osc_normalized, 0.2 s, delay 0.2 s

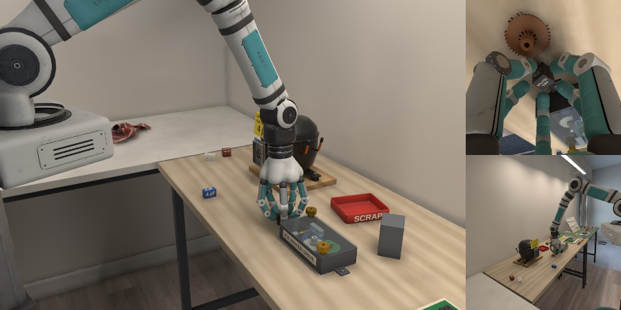R 539 -215 32, -3 -10 -99, -18 -98 10, 37, tips 0 -27 147, 25 -8 146, 16 21 147, -16 22 146, -26 -8 147. Base. Camera -208 -804 550, 65 67 -36, 71 -71 -3

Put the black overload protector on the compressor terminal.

[-0.004, 0.000, -0.002, 0.000, 0.000, 0.000, 0.72, 0.000, 0.026, 0.000, -0.026, 0.010, 0.001, -0.012, -0.016, 0.001, 0.020, -0.023, -0.001, 0.021, 0.010, 0.001, 0.000, 0.000, 0.000]
